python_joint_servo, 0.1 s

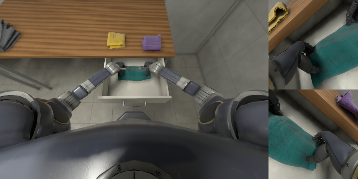R joints 40 41 -95 73 15 -44 54, 537 -106 663, -1 8 -100, 100 7 0, 71, tips 15 5 124, 21 91 125, 4 90 125, -12 87 123, -29 90 109. L joints 40 34 -87 73 12 -46 47, 536 101 662, 0 -9 -100, -100 7 0, 72, tips 15 -3 125, 21 -92 125, 4 -90 125, -12 -89 123, -29 -91 109. Torso joints 543. Base. Head 0 69. Camera 88 0 1378, 36 0 -93, 0 -100 0
right.servo_j([0.705, 0.710, -1.661, 1.278, 0.267, -0.777, 0.951])
right.gripper.move(0.071)
right.move_thumb(0.015, 0.005, 0.124)
right.move_index(0.021, 0.091, 0.125)
right.move_middle(0.004, 0.090, 0.125)
right.move_ring(-0.012, 0.087, 0.123)
right.move_little(-0.029, 0.090, 0.109)
left.servo_j([0.703, 0.601, -1.525, 1.279, 0.214, -0.799, 0.823])
left.gripper.move(0.072)
left.move_thumb(0.015, -0.003, 0.125)
left.move_index(0.021, -0.092, 0.125)
left.move_middle(0.004, -0.090, 0.125)
left.move_ring(-0.012, -0.089, 0.123)
left.move_little(-0.029, -0.091, 0.109)
torso.move(0.543)
base.move(0.000, 0.000, 0.000)
head.move(-0.001, 1.201)

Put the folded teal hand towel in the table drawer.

right.servo_j([0.705, 0.707, -1.662, 1.276, 0.264, -0.774, 0.952])
right.gripper.move(0.083)
right.move_thumb(0.015, -0.006, 0.123)
right.move_index(0.021, 0.092, 0.125)
right.move_middle(0.004, 0.093, 0.125)
right.move_ring(-0.012, 0.093, 0.122)
right.move_little(-0.028, 0.094, 0.107)
left.servo_j([0.701, 0.601, -1.524, 1.275, 0.216, -0.796, 0.823])
left.gripper.move(0.087)
left.move_thumb(0.015, 0.004, 0.124)
left.move_index(0.021, -0.094, 0.125)
left.move_middle(0.004, -0.099, 0.125)
left.move_ring(-0.012, -0.100, 0.120)
left.move_little(-0.028, -0.094, 0.107)
head.move(0.000, 1.199)
